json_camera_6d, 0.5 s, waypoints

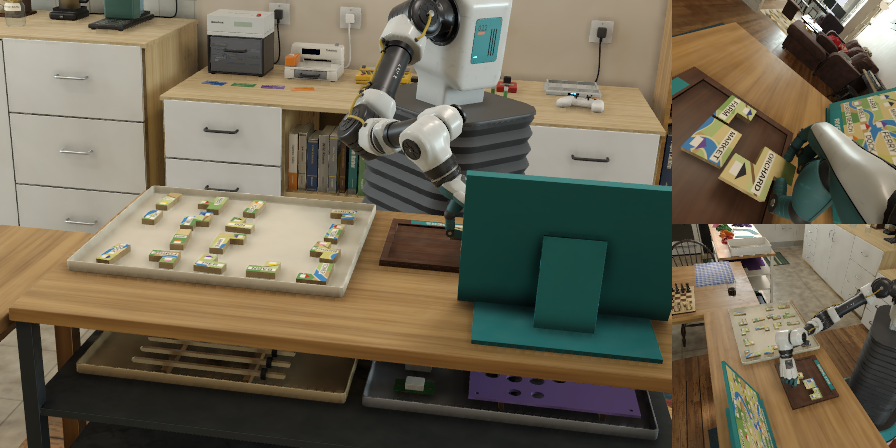R 258 36 1794, -5 94 34, 97 12 -21, 13, tips 17 27 107, 17 65 108, 6 45 62, -10 42 56, -22 42 51. Base. Camera 708, 3 -94 -35
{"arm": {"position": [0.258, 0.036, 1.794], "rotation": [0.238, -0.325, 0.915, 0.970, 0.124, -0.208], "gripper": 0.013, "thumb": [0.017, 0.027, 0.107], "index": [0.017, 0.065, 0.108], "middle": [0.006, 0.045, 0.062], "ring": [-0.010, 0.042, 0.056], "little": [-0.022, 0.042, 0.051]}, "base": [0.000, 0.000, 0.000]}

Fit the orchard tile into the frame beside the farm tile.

{"arm": {"position": [0.257, 0.035, 1.794], "rotation": [0.238, -0.325, 0.915, 0.970, 0.123, -0.209], "gripper": 0.000, "thumb": [0.018, 0.036, 0.103], "index": [0.019, 0.054, 0.103], "middle": [0.006, 0.045, 0.062], "ring": [-0.010, 0.042, 0.056], "little": [-0.021, 0.041, 0.051]}, "base": [0.017, 0.048, 0.066]}
